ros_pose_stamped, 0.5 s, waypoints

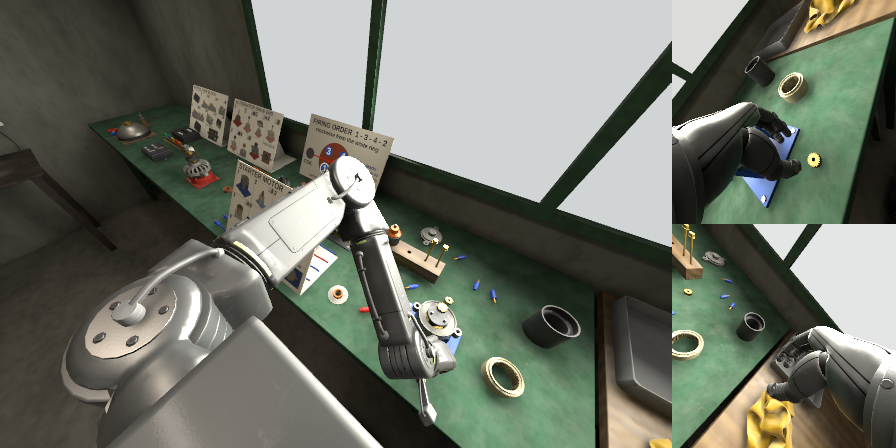R 452 -360 273, -1 0 -100, 99 17 -1, 31, tips 13 17 105, 20 61 105, 5 61 105, -9 34 55, -18 32 50. L 345 -29 81, 0 0 -100, -83 56 0, 33, tips 12 -17 104, 20 -62 105, 5 -62 105, -8 -33 55, -18 -33 50. Base. Camera 116 51 661, 55 45 -70, 64 -77 0
right_pose: {position: {x: 0.4520, y: -0.3599, z: 0.2726}, orientation: {x: -0.644, y: -0.765, z: 0.001, w: 0.003}}
right_gripper: {position: 0.0308}
right_thumb: {thumb_x: 0.0126, thumb_y: 0.0175, thumb_z: 0.1047}
right_index: {index_x: 0.0200, index_y: 0.0610, index_z: 0.1050}
right_middle: {middle_x: 0.0054, middle_y: 0.0607, middle_z: 0.1049}
right_ring: {ring_x: -0.0085, ring_y: 0.0342, ring_z: 0.0552}
right_little: {little_x: -0.0175, little_y: 0.0322, little_z: 0.0498}
left_pose: {position: {x: 0.3449, y: -0.0294, z: 0.0811}, orientation: {x: -0.470, y: 0.882, z: 0.001, w: 0.002}}
left_gripper: {position: 0.0328}
left_thumb: {thumb_x: 0.0125, thumb_y: -0.0166, thumb_z: 0.1042}
left_index: {index_x: 0.0203, index_y: -0.0619, index_z: 0.1053}
left_middle: {middle_x: 0.0051, middle_y: -0.0621, middle_z: 0.1053}
left_ring: {ring_x: -0.0080, ring_y: -0.0333, ring_z: 0.0551}
left_little: {little_x: -0.0175, little_y: -0.0331, little_z: 0.0504}
base: {forward: 0.0000, left: 0.0000, turn_left: 0.000}

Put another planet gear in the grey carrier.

right_pose: {position: {x: 0.4516, y: -0.3606, z: 0.2727}, orientation: {x: -0.644, y: -0.765, z: 0.001, w: 0.003}}
right_gripper: {position: 0.0305}
right_thumb: {thumb_x: 0.0125, thumb_y: 0.0177, thumb_z: 0.1047}
right_index: {index_x: 0.0200, index_y: 0.0617, index_z: 0.1050}
right_ring: {ring_x: -0.0086, ring_y: 0.0342, ring_z: 0.0553}
right_little: {little_x: -0.0180, little_y: 0.0322, little_z: 0.0490}
left_pose: {position: {x: 0.3412, y: -0.0301, z: 0.0130}, orientation: {x: -0.429, y: 0.903, z: -0.001, w: 0.001}}
left_gripper: {position: 0.0330}
left_thumb: {thumb_x: 0.0121, thumb_y: -0.0169, thumb_z: 0.1042}
left_index: {index_x: 0.0203, index_y: -0.0620, index_z: 0.1053}
left_ring: {ring_x: -0.0080, ring_y: -0.0332, ring_z: 0.0551}
left_little: {little_x: -0.0173, little_y: -0.0332, little_z: 0.0506}
base: {forward: -0.0001, left: 0.0001, turn_left: 0.000}
